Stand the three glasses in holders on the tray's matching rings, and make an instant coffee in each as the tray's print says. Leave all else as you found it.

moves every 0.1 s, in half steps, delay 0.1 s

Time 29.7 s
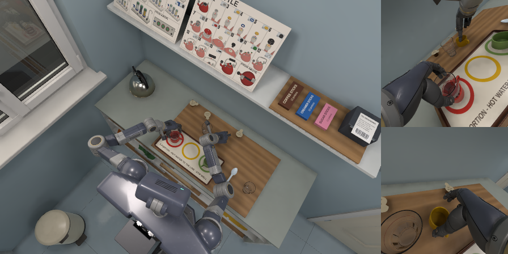C565 R577868404501594535598492518090t515494624i524599626m506599625r490540566l478539559e571835306 L502862404517598491416509446061t515491624i524415626m506416625r490458556l478458551e400812362

R500538496
R500528496
R501514498
hold
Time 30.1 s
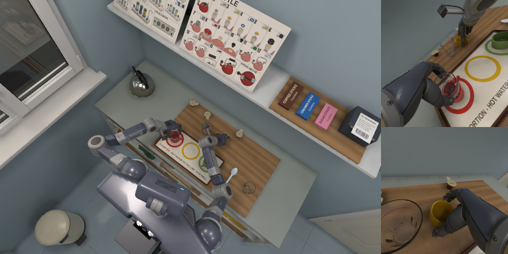C565 R577876403502594534598492518090t515494624i524599626m506599625r490540566l478539559e570838304 L502862404517598490416509446061t515491624i524415626m506416625r490458556l478458551e400812362

hold
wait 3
R499496497
hold
hold
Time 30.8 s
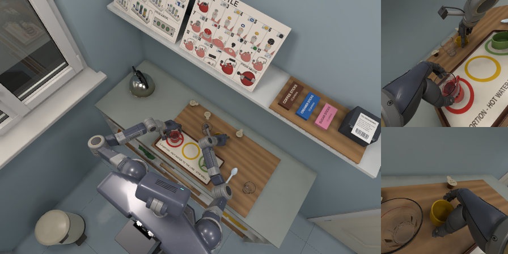C565 R576877403502594535598492518090t515494624i524599626m506599625r490540566l478539559e570838304 L502862404517598490416509446061t515491624i524415626m506416625r490458556l478458551e400812362

hold
Rt500508500i500492500m500492500
Rt500512500i500488500m500488500
Rt500511500i500489500m500488500
Rt500510500i500489500m500488500
